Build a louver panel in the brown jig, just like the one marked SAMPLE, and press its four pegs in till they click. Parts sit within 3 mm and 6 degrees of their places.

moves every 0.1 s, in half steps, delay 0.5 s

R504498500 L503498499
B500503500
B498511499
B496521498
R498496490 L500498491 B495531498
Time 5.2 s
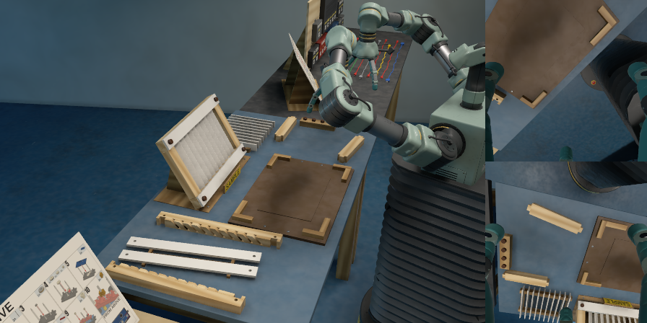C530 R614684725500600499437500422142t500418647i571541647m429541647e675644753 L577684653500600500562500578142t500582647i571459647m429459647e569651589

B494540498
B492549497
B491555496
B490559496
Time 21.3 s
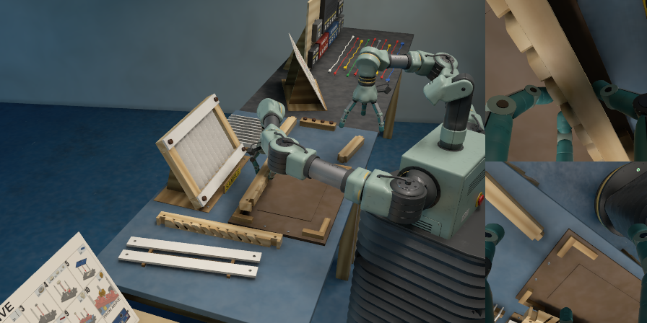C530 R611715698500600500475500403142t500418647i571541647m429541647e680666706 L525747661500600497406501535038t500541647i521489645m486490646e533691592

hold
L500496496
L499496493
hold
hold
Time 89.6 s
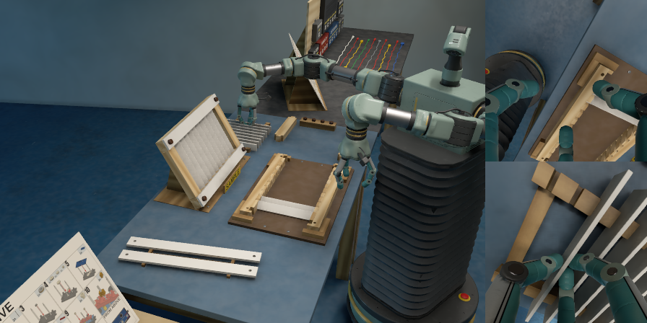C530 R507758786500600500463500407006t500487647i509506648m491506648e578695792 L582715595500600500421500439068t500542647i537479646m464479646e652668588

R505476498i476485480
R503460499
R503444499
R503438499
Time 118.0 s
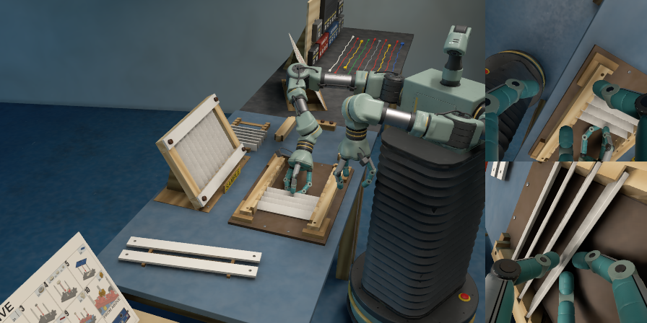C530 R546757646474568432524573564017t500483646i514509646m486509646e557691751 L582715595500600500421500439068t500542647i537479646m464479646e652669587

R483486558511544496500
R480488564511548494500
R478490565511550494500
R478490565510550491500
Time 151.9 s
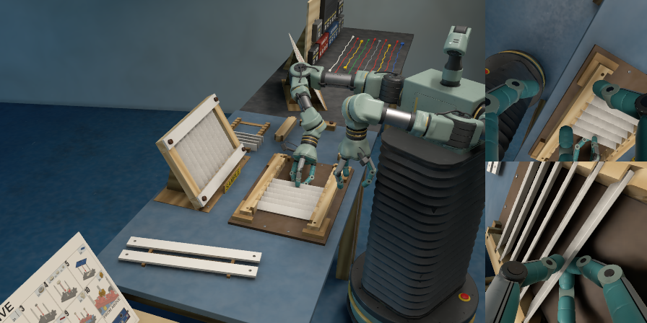C530 R551759659473568432523574564001t500489646i504504646m494504645e561695765 L582715595500600500421500439068t500542647i537479646m464479646e652669587

Rt500496500i507503500m495502500
Rt500498501i506502501m496502501
R507488510t500501500m497501501
R512472523t500501500m498501501
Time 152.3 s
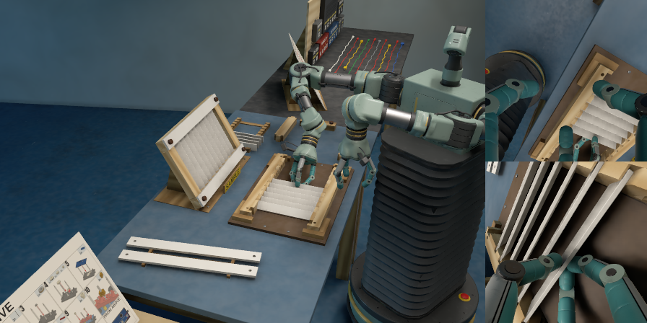C530 R551759659473568432523574564006t500486646i506506646m492506646e561695765 L582715595500600500421500439068t500542647i537479646m464479646e652669587

R516454533i501500500
R514436532500502500500i501500500
R507434529503508499500
R498448530505518498500
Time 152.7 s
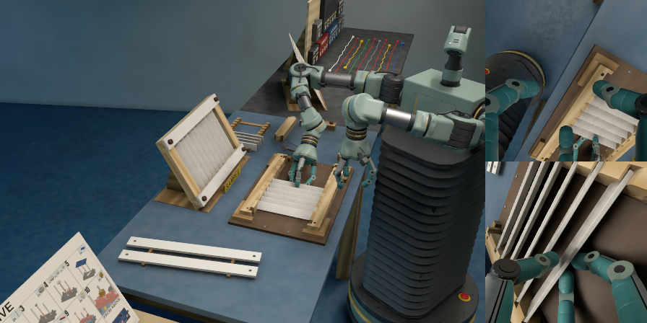C530 R551759659473568432523574564016t500482647i513508646m487508646e561695765 L582715595500600500421500439068t500542647i537479646m464479646e652669587

R489466535508528497500
R482478540509538495500e503484503
R476484544509544495500e501482498
R474488548511548494500
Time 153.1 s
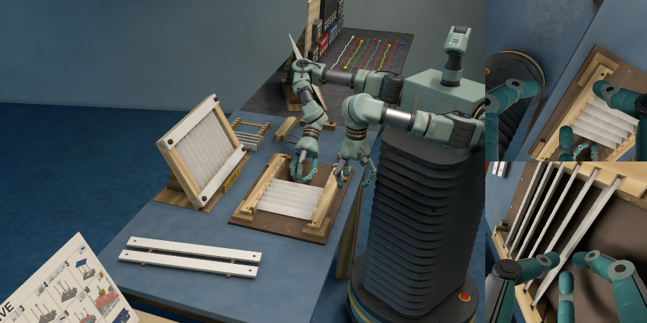C530 R552752663472568432524574563017t500483646i514508647m486508647e564693770 L582715595500600500421500439068t500542647i537479646m464479646e652669587

R474490550511550494500
R474490550510550491500
R472490549510550491500
R472490549509550491500
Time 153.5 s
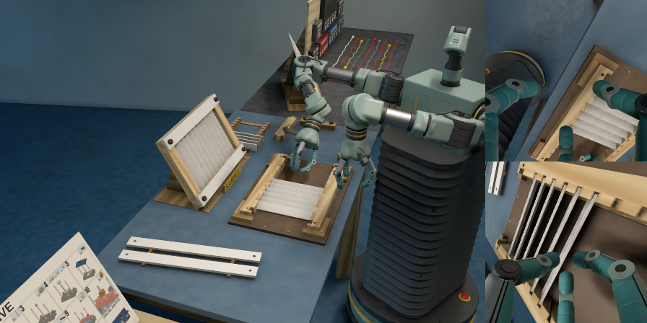C530 R550747669464571439535571562017t500483646i514508647m486508647e565690773 L582715595500600500421500439068t500542647i537479646m464479646e652669587

R472490549509550491500
R472490549509550491500
R474490550508550488500
R471490551508550488500
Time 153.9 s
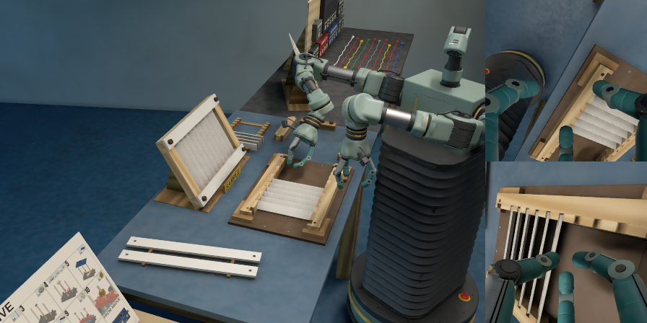C530 R545746677453575454553566553017t500483646i514508647m486508647e565688773 L582715595500600500421500439068t500542647i537479646m464479646e652669588

R471490551505550489500
R471490551505550489500e498482490
R472490549503550488500
R471490551503550488500
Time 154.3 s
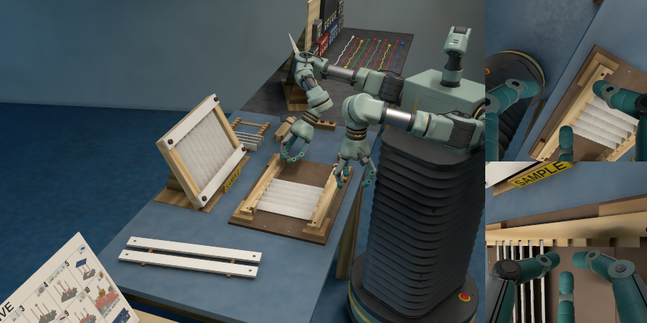C530 R540745686447580471570560539017t500483646i514508647m486508647e565686772 L582715595500600500421500439068t500542647i537479646m464479646e652669588

R472490549503550488500
R469492550501550487500
R469492550501550487500
R469494550499550487500
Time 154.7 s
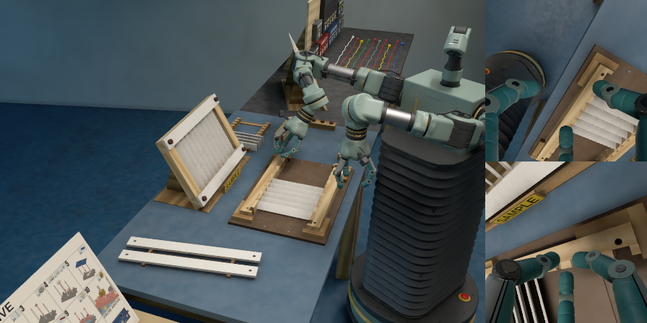C530 R535744694447584488582554520017t500483646i514508647m486508647e565684771 L582715595500600500421500439068t500542647i537479646m464479646e652669588

R471494551499550487500
R471496551497550488500
R471496551497550488500
R468496552496550489500
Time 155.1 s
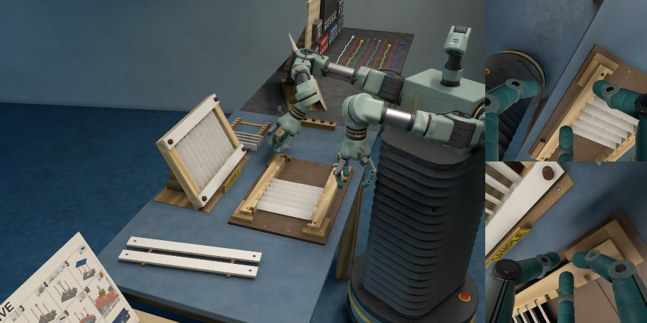C530 R530743704453588504588547494017t500483646i514508647m486508647e565682771 L582715595500600500421500439068t500542647i537479646m464479646e652669587

R470498552494550489500
R468498552493550490500
R470500552493550490500
R470500552493550490500
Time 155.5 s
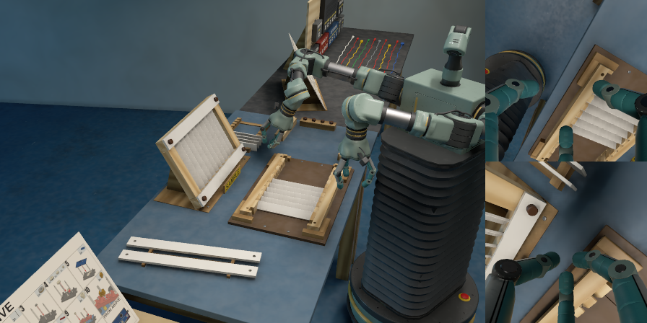C530 R526743711461591513587541473017t500483646i514508647m486508647e565682771 L582715595500600500421500439068t500542647i537479646m464479646e652669587

R470502552493550490500
R468502552491550491500
R468502552491550491500
R470502552490550493500
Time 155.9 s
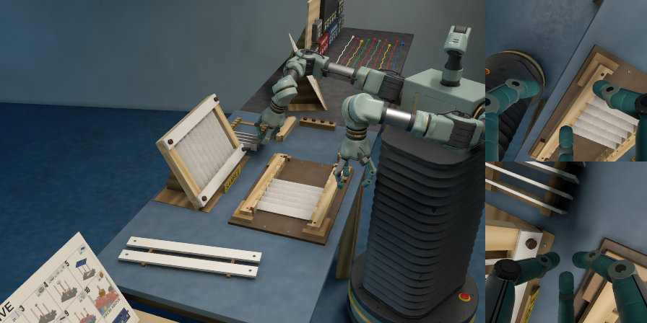C530 R521743720471594520578535448017t500483646i514508647m486508647e566683773 L582715595500600500421500439068t500542647i537479646m464479646e652669587

R470502552490550493500
R469504554489550495500
R469504554489548495500
R469504554488548497500
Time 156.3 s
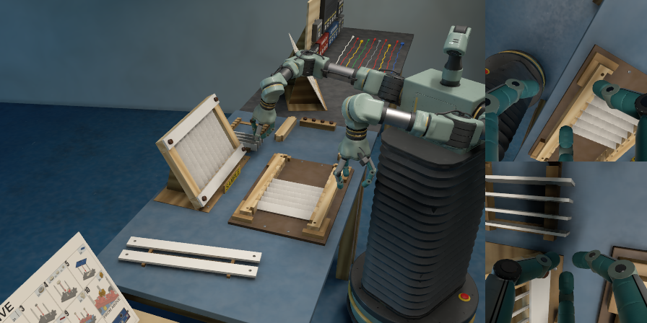C530 R516744728482596522563528428017t500483646i514508647m486508647e566684774 L582715595500600500421500439068t500542647i537479646m464479646e652669587

R472504553488548497500
R472502553487550499500
R472502553487550499500
R469504554487550499500
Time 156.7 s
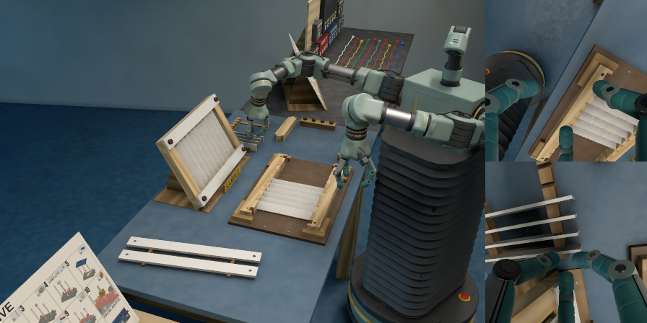C530 R511745736492598519542521412017t500483646i514508647m486508647e567686775 L582715595500600500421500439068t500542647i537479646m464479646e652669587

R471504555487550501500
R471504555488550501500
R472504553488548501500
R473502551488548503500
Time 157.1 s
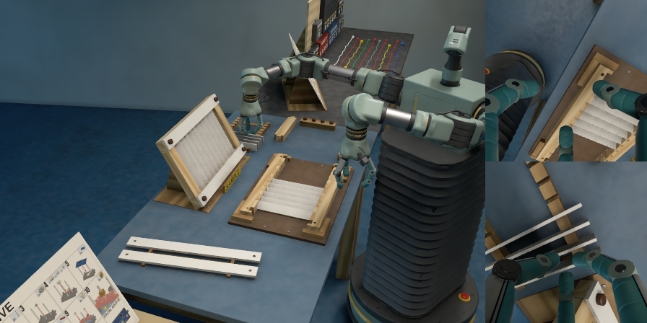C530 R507746745498599514517514402017t500483646i514508647m486508647e567687776 L582715595500600500421500439068t500542647i537479646m464479646e652669587

R478502545489542504500
R481500538492536503500
R488500527495524502500
hold
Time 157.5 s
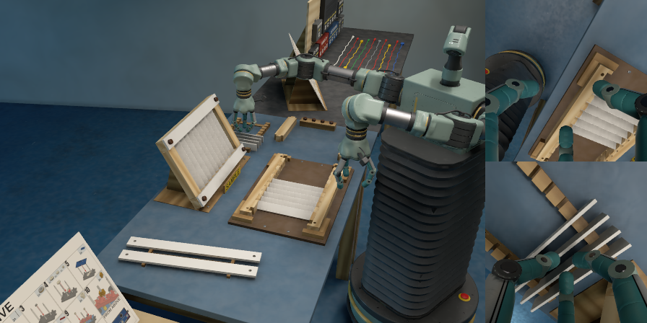C530 R501748754501600506486506401017t500483646i514508647m486508647e567689776 L582715595500600500421500439068t500542647i537479646m464479646e652669587

R499498506499506502500
hold
hold
R504496500
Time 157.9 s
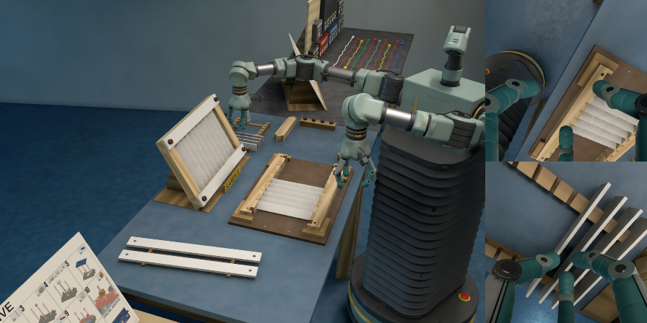C530 R498749760501600501468501405017t500483646i514508647m486508647e567690776 L582715595500600500421500439068t500542647i537479646m464479646e652669587

hold
R504502500
R504514500
R504528500
R504536500
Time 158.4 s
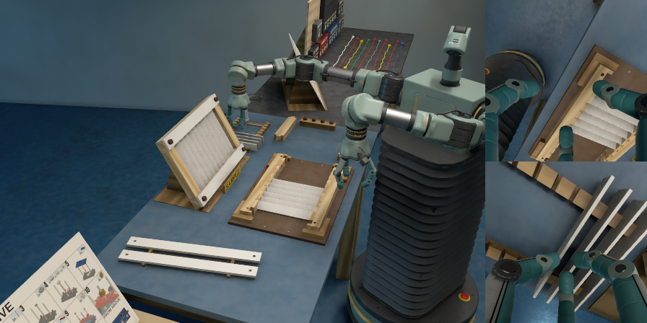C530 R497749761500600500464500407017t500483646i514508647m486508647e567690776 L582715595500600500421500439068t500542647i537479646m464479646e652669587

R504538500
R504536500
R504530500e496508489
hold
hold
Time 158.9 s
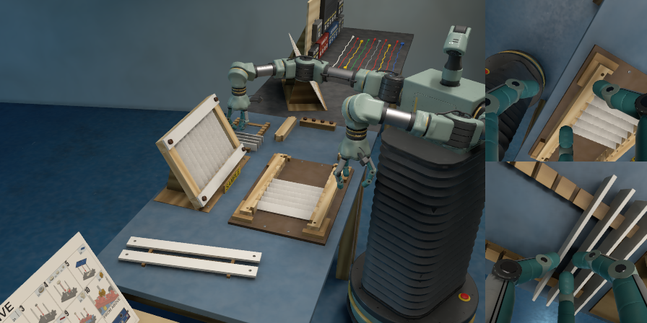C530 R497751762500600500464501407017t500483646i514508647m486508647e567691776 L582715595500600500421500439068t500542647i537479646m464479646e652669587

hold
Rt500505500i496498500m504497500
hold
Rt500505500i496497500m504497500
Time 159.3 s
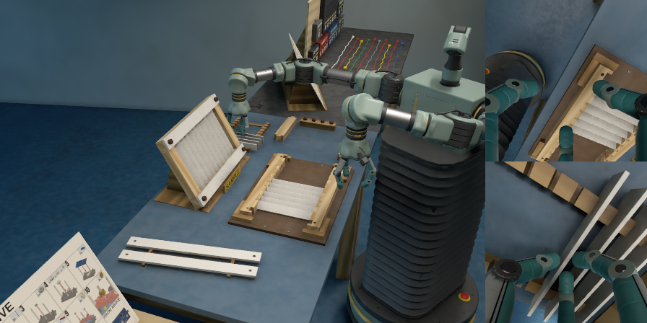C530 R497758762500600500464501407017t500483646i514508647m486508647e567693776 L582715595500600500421500439068t500542647i537479646m464479646e652669587

Rt500505500i495497500m505497500
Rt500499500m501500500
Rt500499500i495497500
Ri494496499m499500499
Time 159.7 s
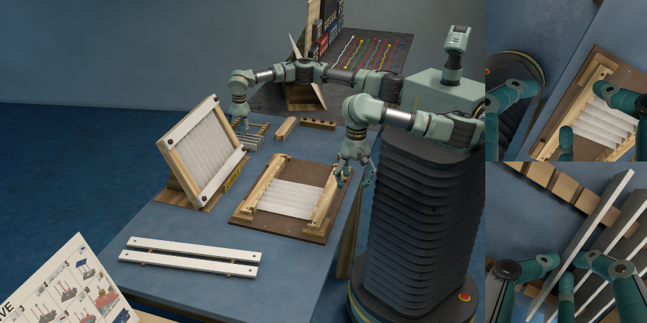C530 R497759762500600500464500407016t500484646i514508647m486508647e567693776 L582715595500600500421500439068t500542647i537479646m464479646e652669587

Rt500505498i495496497m505496497
Rt500514494i486491490m515491491
Rt500521489i479486482m524486484
R504486500t500522487i477485480m524486481
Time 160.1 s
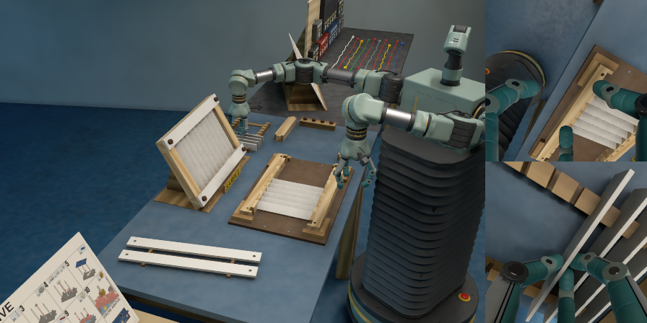C530 R497759762500600500464500407007t500488647i510506647m490506647e567693776 L582715595500600500421500439068t500542647i537479646m464479646e652669587

R504468500i477485480m523486482
R504450500t500521487
R503440499
R504436500
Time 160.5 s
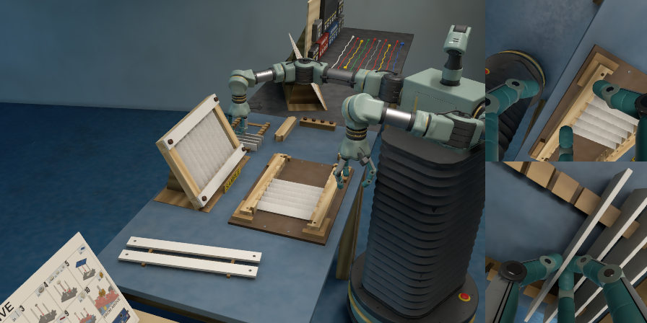C530 R497759762500600500464500407003t500488647i505504646m492505646e567693776 L582715595500600500421500439068t500542647i537479646m464479646e652669587

R505436498500498500500
R514442493503492499500
R524454486504484500500
R538466480507474499500
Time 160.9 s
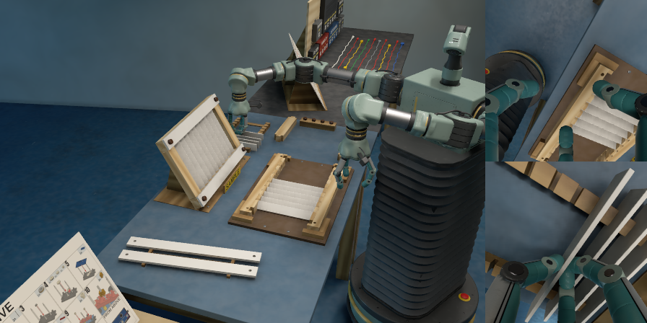C530 R497754762500600500464500407000t500489646i505504646m494504645e567691776 L582715595500600500421500439068t500542647i537479646m464479646e652669587

R549472474510464498500
R558476469512458499500
R564476465512454499500
R565476463512452499500
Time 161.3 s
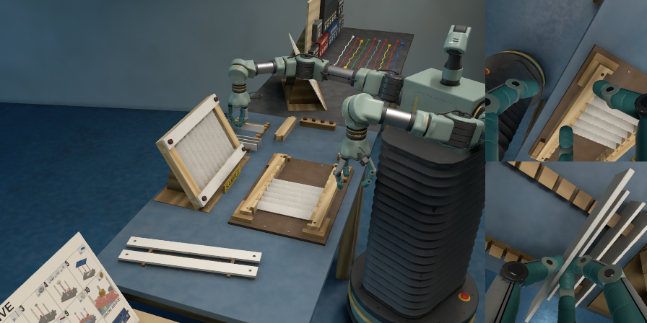C530 R498745761500600501466501406000t500489646i505504646m494504645e567688777 L582715595500600500421500439068t500542647i537479646m464479646e652669587

R567476462512450499500
R565478461513450501500
R565478463513450501500
R563480462512450503500
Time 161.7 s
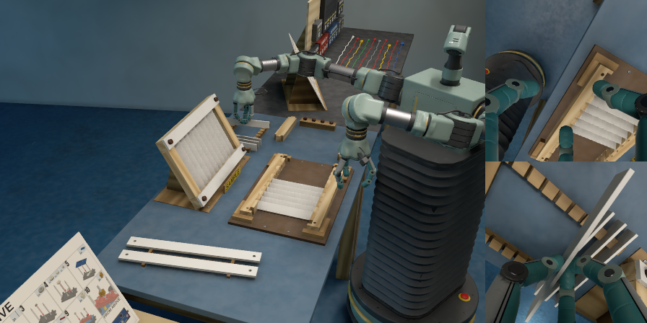C530 R504742758500600505481505402000t500489646i505504646m494504645e570687780 L582715595500600500421500439068t500542647i537479646m464479646e652669587

R560480463512450503500
R557482464511450505500
R554484463511452505500
R549486463511452505500
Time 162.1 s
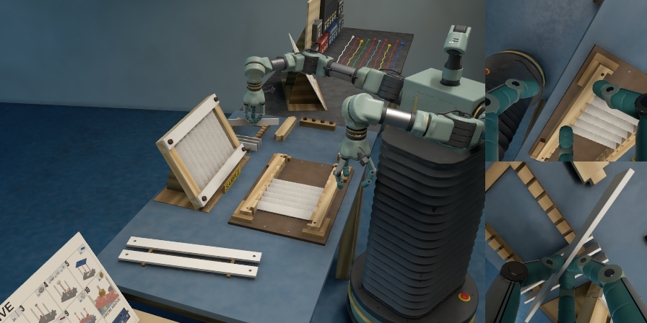C530 R513739752498599512508512401000t500489646i505504646m494504645e573687785 L582715595500600500421500439068t500542647i537479646m464479646e652669587

R547490464510452507500
R542492464510450507500
R538494464508450508500
R533494464508450508500
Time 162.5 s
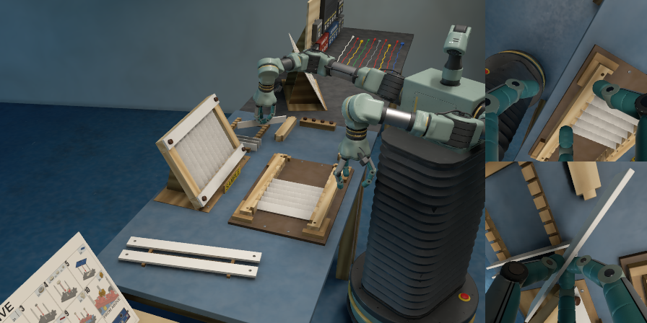C530 R522736746492598517534519408000t500489646i505504646m494504645e574687787 L582715595500600500421500439068t500542647i537479646m464479646e652669587

R529496465507450510500
R524500465507450510500
R522502466507450510500e501492498
R517504466506450511500e499498497
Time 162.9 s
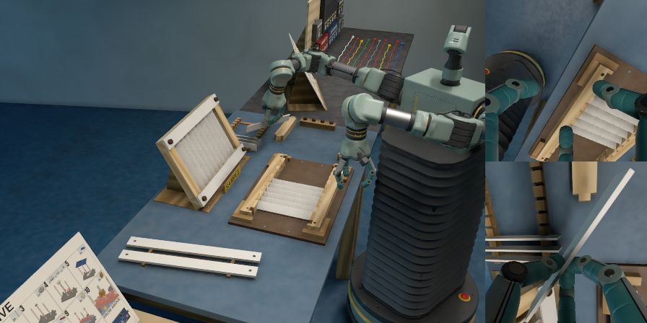C530 R529735740484597520556525421000t500489646i505504646m494504645e575687788 L582715595500600500421500439068t500542647i537479646m464479646e652669587

R513506466504450511500e502496501
R509508465503450512500e500504500
R508510466503450512500
R507510466501450512500
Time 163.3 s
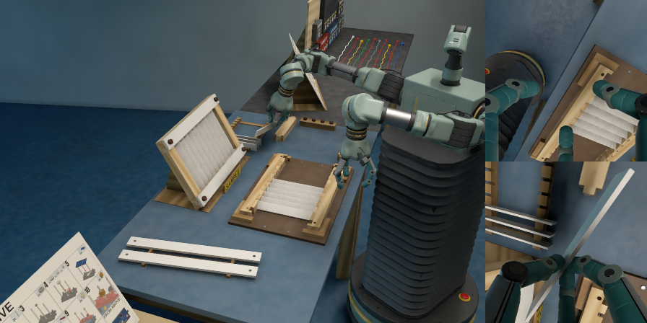C530 R533734734474595518574532440000t500489646i505504646m494504645e575687788 L582715595500600500421500439068t500542647i537479646m464479646e652669587

R507510466501452512500
R506510468501452513500
R506510468499450513500
R506510468499450513500
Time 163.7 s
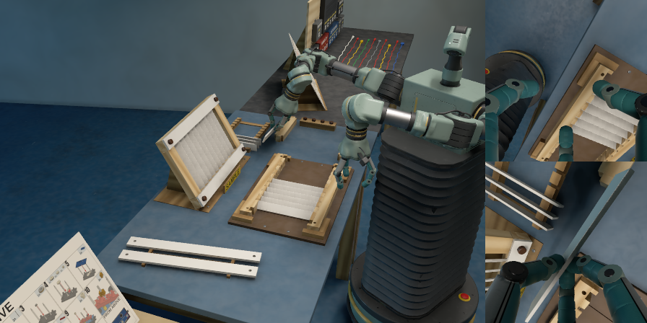C530 R534736729464593513585538463000t500489646i505504646m494504645e575687788 L582715595500600500421500439068t500542647i537479646m464479646e652669587

R506510468499450513500
R506510468496450514500
R506510468496450514500
R507510466494450513500
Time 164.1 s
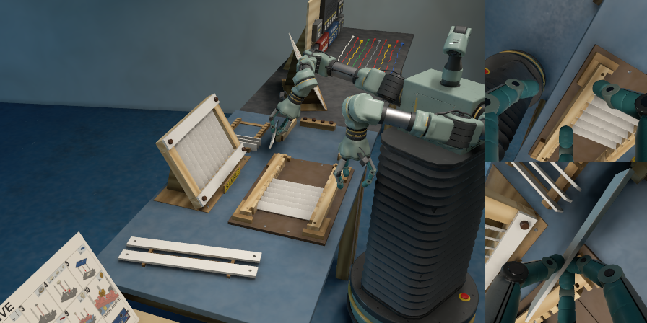C530 R534738723456590503589544487000t500489646i505504646m494504645e576689789 L582715595500600500421500439068t500542647i537479646m464479646e652669588

R507510464495450511500
R512510459493450510500
R516510455492450512500
R523512449492450512500
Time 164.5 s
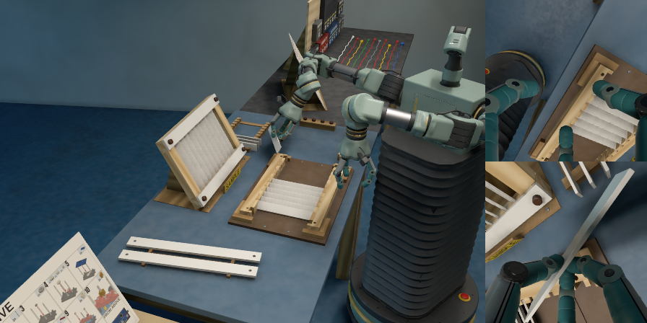C530 R534740717451587490586550511000t500489646i505504646m494504645e578691792 L582715595500600500421500439068t500542647i537479646m464479646e652669588

R529512441491450511500
R536512433491450509500
R542512425490450509500
R550512417490450509500
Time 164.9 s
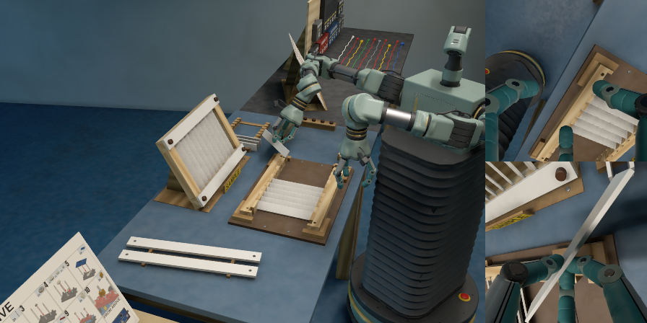C530 R534742711450583475576556533000t500489646i505504646m494504645e580694795 L582715595500600500421500439068t500542647i537479646m464479646e652669588

R558512410490450509500e469482458
R565512402490452507500e457478444
R570510397489454506500e453476438
R566510405489458504500
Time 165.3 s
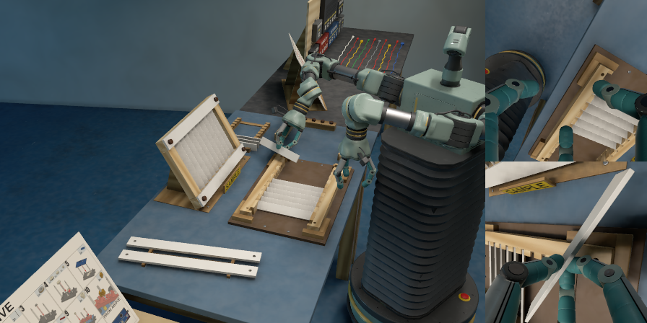C530 R538744702455579458562562549000t500489646i505504646m494504645e581695795 L582715595500600500421500439068t500542647i537479646m464479646e652669588

R557508420492466503500
R543506443495476502500
R528502467
hold
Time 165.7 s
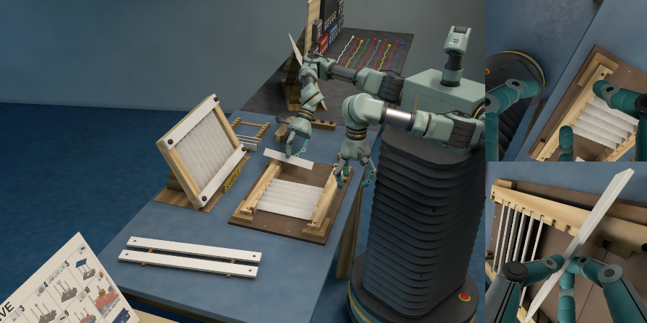C530 R547747685466574442541567561000t500489646i505504646m494504645e574692787 L582714595500600500421500439068t500542647i537479646m464479646e652669587

hold
hold
hold
R501504498497500501500
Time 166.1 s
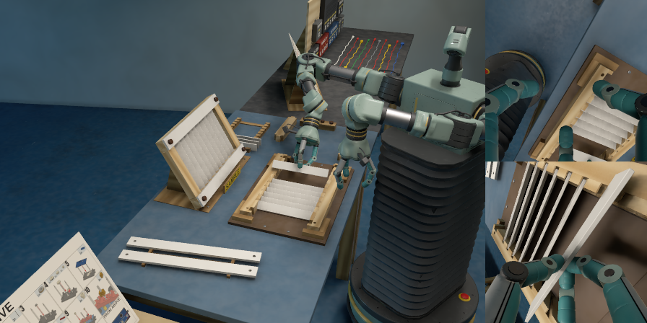C530 R555749673475571434530570565000t500489646i505504646m494504645e570690781 L582715595500600500421500439068t500542647i537479646m464479646e652669587

R501510498495500502500
R501516498494500504500
R500518500492500503500
R498512499
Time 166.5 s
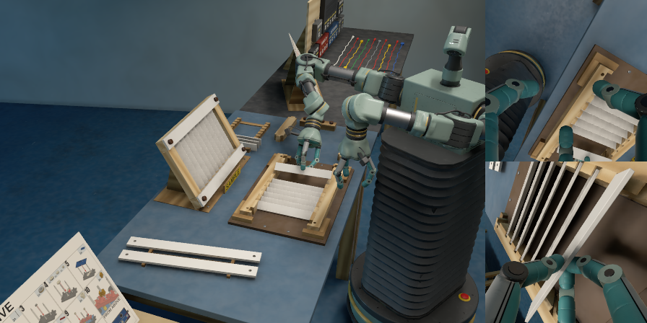C530 R556749671477571433528571565000t500489646i505504646m494504645e569690779 L582715595500600500421500439068t500542647i537479646m464479646e652669587

R497508501497500501500
R497506501500500504500
R500508500501500507500
R502508496
